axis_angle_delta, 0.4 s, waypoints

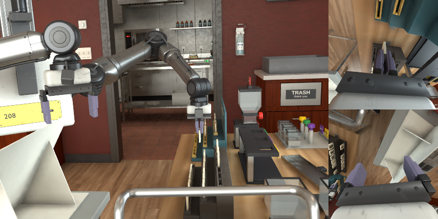R 552 45 357, 0 0 -100, 0 -100 0, 94. L 210 620 156, 0 -1 -100, 57 82 0, 5. Base. Camera 1329 -110 508, -87 45 -19, 46 89 -5

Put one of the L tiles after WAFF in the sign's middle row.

right position: 0.0 0.0 0.0
left position: -11.9 9.5 -0.8; rotation: 0.78 0.63 -0.02 0.2; gripper: 0.0
base: 0.0 0.0 0.0
